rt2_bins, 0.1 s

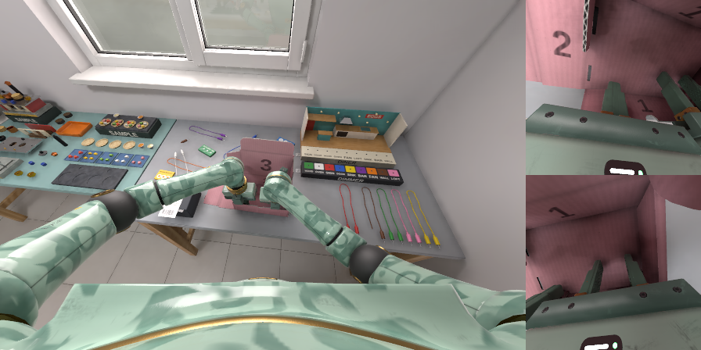R 433 -49 17, 26 -3 -97, -10 -99 0, 40. L 419 66 24, -5 -15 -99, -14 -98 15, 0. Base. Head 0 54. Camera 109 0 654, 58 0 -81, 0 -100 0

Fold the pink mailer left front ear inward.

0 128 128 128 128 128 128 162 136 130 139 128 128 128 255 128 128 128 128 128
